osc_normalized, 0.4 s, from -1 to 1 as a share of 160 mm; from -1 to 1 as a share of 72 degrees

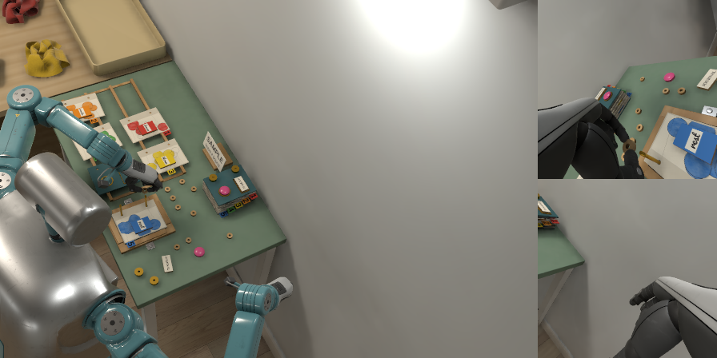R 468 -413 175, 0 0 -100, 100 -9 0, 72, tips 15 -12 123, 16 106 124, 6 44 74. L 456 111 100, 0 0 -100, -77 64 0, 5, tips 17 -32 106, 18 -60 107, 6 -43 69. Base. Camera -115 -720 1665, 47 33 -82, 70 -70 12

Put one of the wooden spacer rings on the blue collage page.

[0.000, 0.000, 0.000, 0.000, 0.000, 0.000, -0.49, 0.000, 0.000, 0.000, 0.000, 0.000, 0.000, 0.000, 0.000, 0.000, 0.002, -0.002, -0.096, 0.000, 0.000, 0.000, 0.93, 0.000, 0.000, 0.000, 0.000, 0.000, 0.000, 0.000, 0.000, 0.000, 0.000, 0.000, 0.000]
